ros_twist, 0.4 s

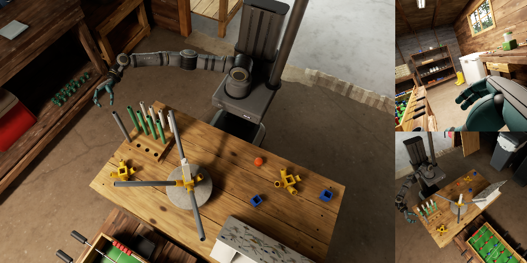R 562 -431 1031, 69 60 -42, 69 -71 12, 37, tips 9 15 104, 18 64 105, 3 64 106. Base. Camera 927 273 1918, -42 -27 -87, -49 87 -3

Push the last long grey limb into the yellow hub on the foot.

twist: {linear: {x: -0.021, y: 0.062, z: -0.190}, angular: {x: 0.20, y: 0.09, z: 0.03}}
gripper: {position: 0.037}
thumb: {thumb_x: 0.000, thumb_y: 0.000, thumb_z: 0.000}
index: {index_x: 0.000, index_y: 0.000, index_z: 0.000}
middle: {middle_x: 0.000, middle_y: 0.000, middle_z: 0.000}
cmd_vel: {linear: {x: 0.000, y: 0.000}, angular: {z: 0.000}}
